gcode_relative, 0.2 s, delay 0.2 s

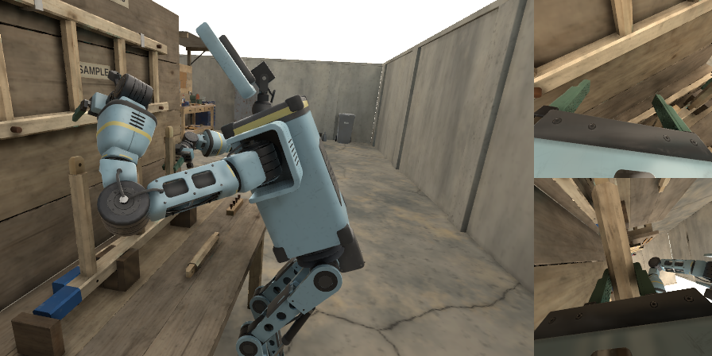R 504 -110 305, -1 92 -38, -100 -1 0, 37. L 551 218 506, 80 -37 -46, -55 -77 -33, 110. Base. Camera -83 1005 620, 16 -95 -27, -98 -18 6

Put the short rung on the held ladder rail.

T1 G91 G1 X0.2 Y-1.4 Z-0.4 A0.0 B0.0 C0.0 S27.6
